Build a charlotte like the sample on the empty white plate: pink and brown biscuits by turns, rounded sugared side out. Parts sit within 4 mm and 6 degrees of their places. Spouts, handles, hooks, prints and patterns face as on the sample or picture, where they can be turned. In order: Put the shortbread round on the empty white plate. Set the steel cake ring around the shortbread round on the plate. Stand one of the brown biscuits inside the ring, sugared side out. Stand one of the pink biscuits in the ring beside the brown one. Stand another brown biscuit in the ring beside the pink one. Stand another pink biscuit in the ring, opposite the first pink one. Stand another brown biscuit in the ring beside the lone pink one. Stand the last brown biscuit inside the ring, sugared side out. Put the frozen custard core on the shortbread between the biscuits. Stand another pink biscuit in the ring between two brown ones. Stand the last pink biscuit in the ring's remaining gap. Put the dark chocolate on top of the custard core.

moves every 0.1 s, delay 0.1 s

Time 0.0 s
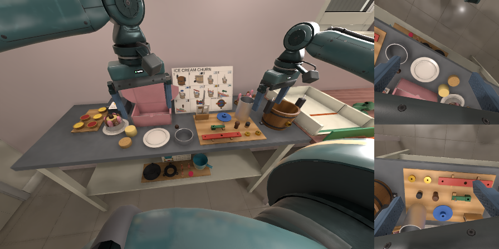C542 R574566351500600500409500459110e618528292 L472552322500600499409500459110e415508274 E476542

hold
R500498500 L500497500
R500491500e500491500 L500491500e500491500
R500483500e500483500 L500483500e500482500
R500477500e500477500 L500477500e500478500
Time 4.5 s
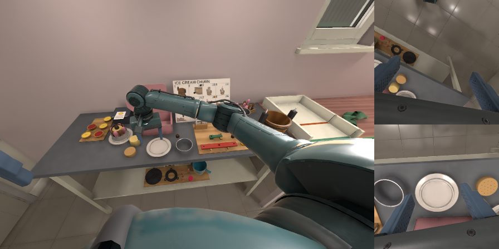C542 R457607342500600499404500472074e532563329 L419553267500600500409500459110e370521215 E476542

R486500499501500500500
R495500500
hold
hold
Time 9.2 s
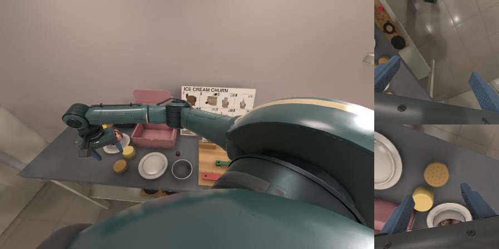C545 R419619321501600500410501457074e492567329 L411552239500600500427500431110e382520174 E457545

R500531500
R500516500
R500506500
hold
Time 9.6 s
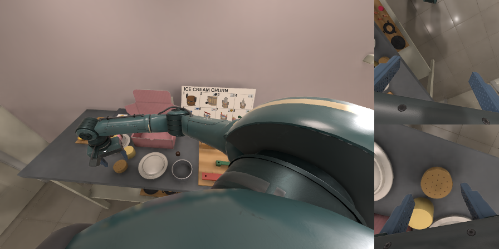C545 R419631321500600500409500457074e493573326 L411552239500600500427500431110e382520174 E457545

hold
R500504500
R500509500
R501515499
R500518500
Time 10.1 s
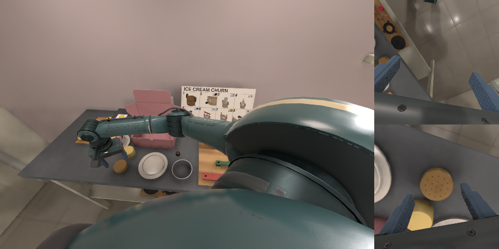C545 R419633321500600500410500457074e493574326 L411552239500600500427500431110e382520174 E457545

R500518500
R501516500
R500510500e500501499
R500506500e500499500
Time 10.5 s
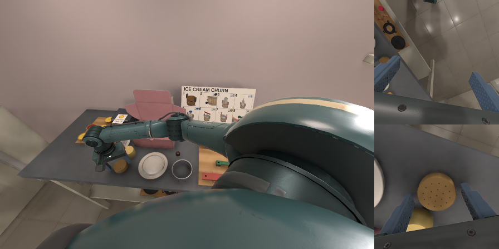C545 R419641321500600500410500457074e493577324 L411552239500600500427500431110e382520174 E457545

hold
hold
R500500500500500500480
hold
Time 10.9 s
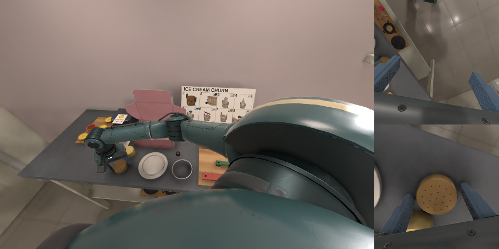C545 R419642321500600500409500457074e493576324 L411552239500600500427500431110e382520174 E457545

hold
hold
hold
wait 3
R500493500
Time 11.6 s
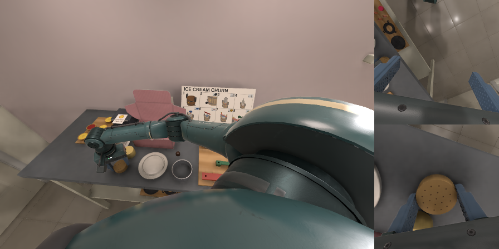C545 R419642321500600500409500457059e493576324 L411552239500600500427500431110e382520174 E457545

R501485500500499500500
R507477500500497500500
R517475501500494500500
R531483502499488500500
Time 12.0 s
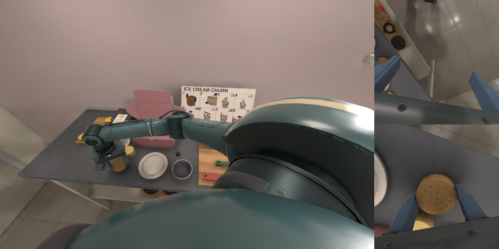C545 R420637321500600500410500456059e495575326 L411552239500600500427500431110e382520174 E457545

R544494503499483500500
R552500504500480500500e549500524
R555500503500479499500e550496522
R551501502499480499500
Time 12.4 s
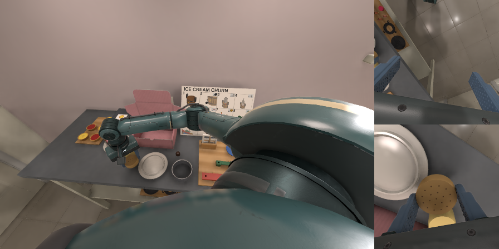C545 R438632322499600500423500436059e512575336 L411552239500600500427500431110e382520174 E457545

R543501502499483499500
R529500502500489499500
R515500501500494500500
R505501500
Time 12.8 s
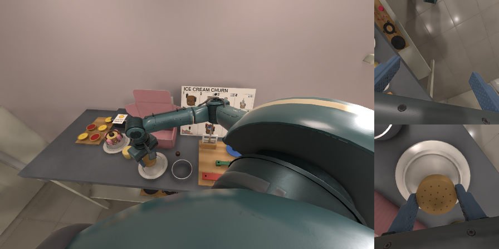C545 R456632323500600500441500419059e529573342 L411551239500600500427500431110e381520174 E457545

hold
hold
hold
Re498494502
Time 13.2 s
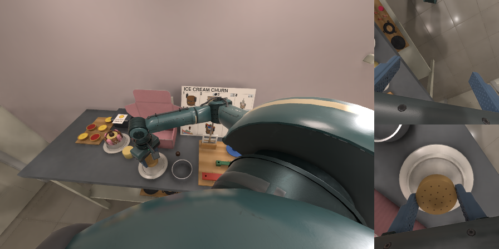C545 R458632323499600500443500418059e530573342 L411551239500600500427500431110e382520174 E457545

Re497486506
Re496481508
Re495479508
R500499501e493481506
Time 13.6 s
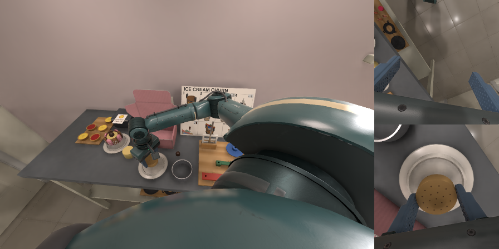C545 R458632323499600500443500418059e529568344 L411552239500600500427500431110e382520174 E457545

Re496487504
R500500500500500500500
hold
hold
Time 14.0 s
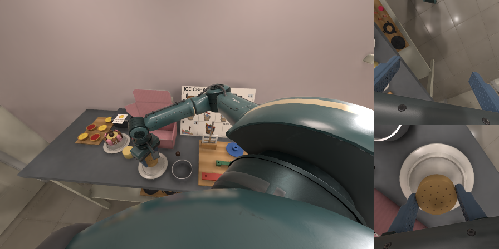C545 R458632323500600500443500418059e528562346 L411551239500600500427500431110e382520174 E457545

R500504499
R500510499
R500514500
R500514500
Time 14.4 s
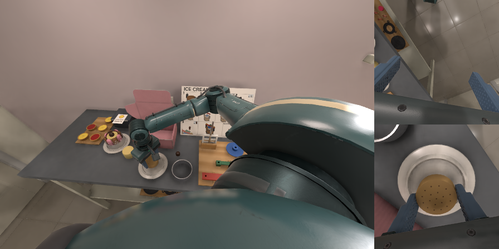C545 R458635323500600500443500418059e528563345 L411551239500600500427500431110e382520174 E457545

R500511500
R500507500
hold
R500500500
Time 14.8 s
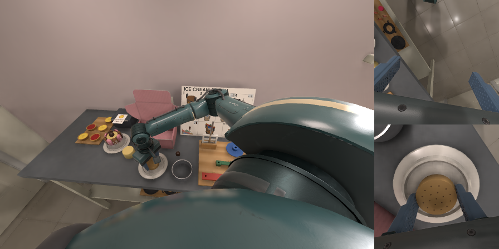C545 R458639323500600500443500418059e527566345 L411551239500600500427500431110e382520174 E457545

hold
hold
R500500500500500499511
hold
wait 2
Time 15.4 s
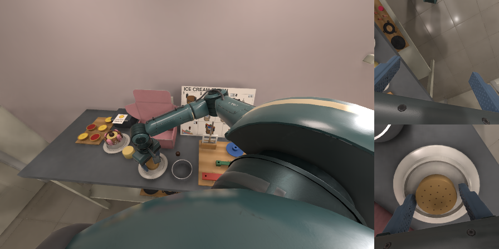C545 R458639323501600500443500418070e527566344 L411551239500600500427500431110e382520174 E457545

R500496500
R500490500
R503482499500501501500
R509475498500503500500
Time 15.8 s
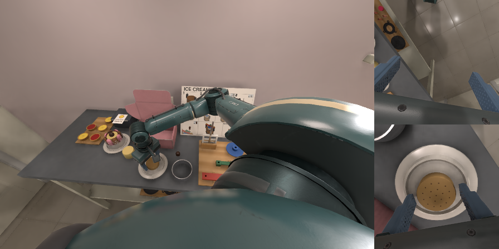C545 R458636323500600500443500418070e527565345 L411551239500600500427500431110e382520174 E457545

R521477496500506500538
R534487493500509500500
R545496490500512500500
R552500489500515500500
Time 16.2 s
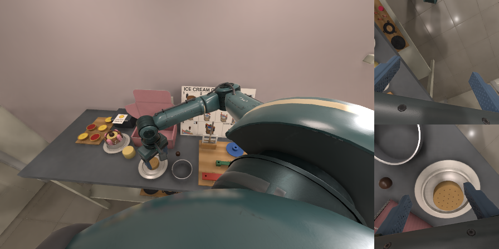C545 R469628320500600500434500425088e536561347 L411551239500600500427500431110e382520174 E457545

R550501489500514499500
R544500490500512499500e538491495
R533500492500509500500
R519500496500506500500
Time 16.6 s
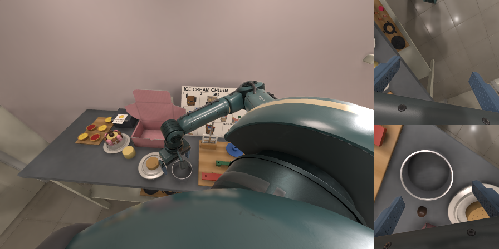C545 R490628316500600500421500439108e555559345 L411552239500600500427500431110e382520174 E457545

R509501498
hold
hold
hold
R500505500
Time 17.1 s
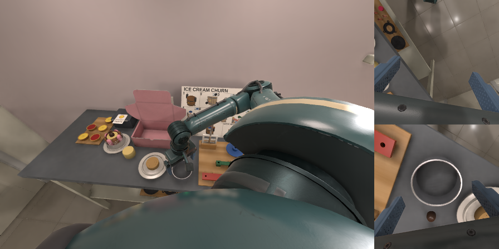C545 R493629315500600500418500442108e561558344 L411552239500600500427500431110e382520174 E457545

R501510499
R501516499
R500520499
R500520499
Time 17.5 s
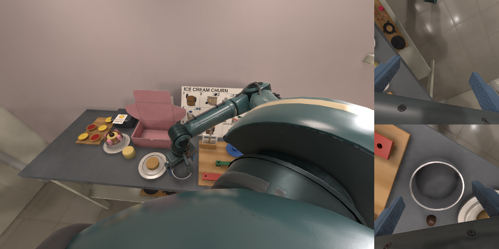C545 R494633315500600500419500442108e560560344 L411552239500600500427500431110e382520174 E457545

R501517500
R501511501
R500506500
hold
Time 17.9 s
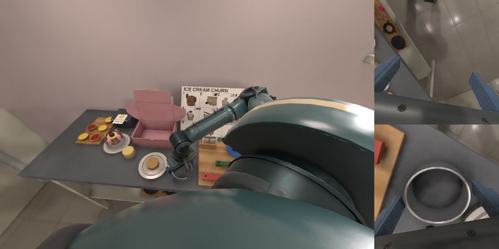C545 R494640315500600500419500442108e559563343 L411552239500600500427500431110e382520174 E457545

hold
R500500500500500500479
hold
hold
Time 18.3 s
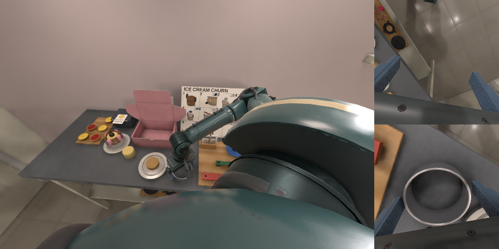C545 R494641315500600500419500442103e559563343 L411552239500600500427500431110e382520174 E457545

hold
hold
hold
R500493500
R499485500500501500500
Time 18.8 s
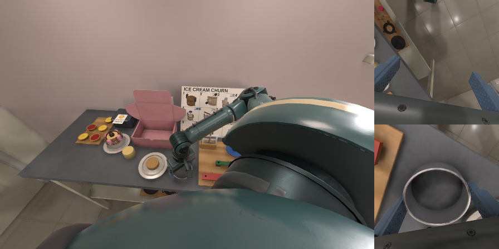C545 R494641315500600500419500442093e559563343 L411552239500600500427500431110e382520174 E457545

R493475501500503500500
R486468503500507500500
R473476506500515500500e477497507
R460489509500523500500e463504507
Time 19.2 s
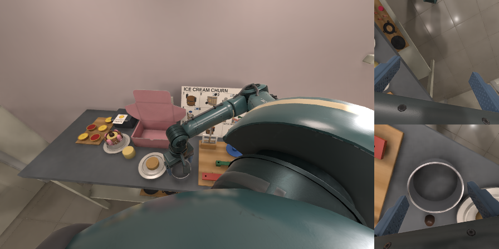C545 R491631315500600500415500447094e558560344 L411552239500600500427500431110e382520174 E457545

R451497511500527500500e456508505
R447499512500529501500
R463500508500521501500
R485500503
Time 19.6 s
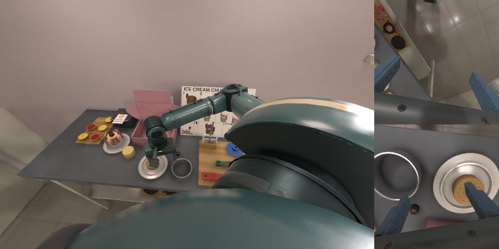C545 R471627320500600500401500483087e540563346 L411551239500600500427500431110e382520174 E457545

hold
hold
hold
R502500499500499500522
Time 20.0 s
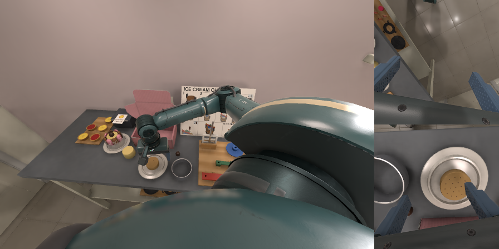C545 R467627321500600500400500490087e537564346 L411551239500600500427500431110e382520174 E457545

R507500498500496500500
R517500497500490500500
R528500494500485500500
R538500492500479500500
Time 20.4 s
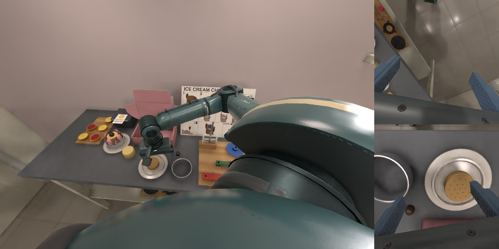C545 R470627320500600500401500483107e540563346 L411552239500600500427500431110e382520174 E457545

R543500490500476499500
R540500491500478499500
R533501492500482500500
R521503495500488500500
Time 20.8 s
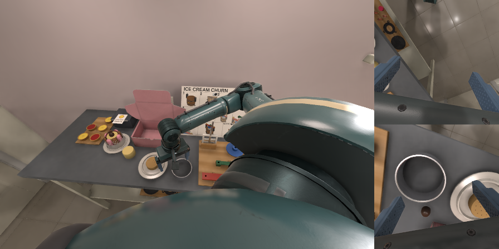C545 R487627316500600500412500452109e555560345 L411551239500600500427500431110e382520174 E457545

R510504498500494499500
hold
R501501500
hold
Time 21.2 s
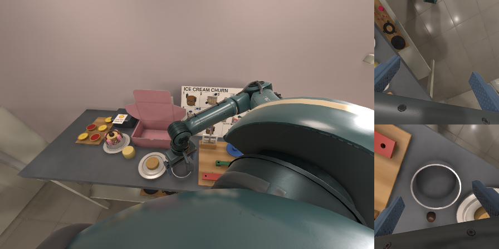C545 R494628315500600500419500442109e561558344 L411552239500600500427500431110e382520174 E457545

hold
R500505502
R499511504
R499518504
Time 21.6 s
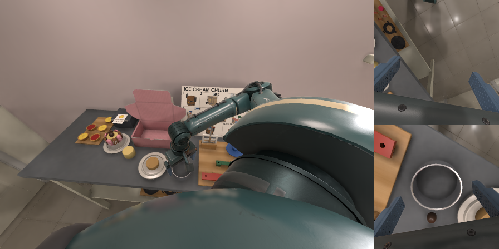C545 R494630315500600500418501442109e561559344 L411552239500600500427500431110e382520174 E457545

R499522503
R500522501
R500518500e497504500
R500512500
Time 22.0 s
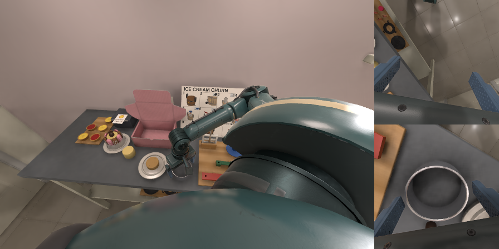C545 R493639316501600500418500442109e560562343 L411551239500600500427500431110e382520174 E457545

R500507501
hold
hold
R500500499500500500474
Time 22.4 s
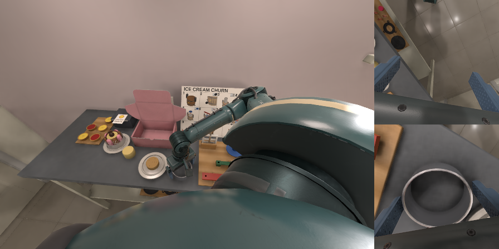C545 R493642316500600500418500442109e559563343 L411552239500600500427500431110e382520174 E457545

hold
R499500500
hold
hold
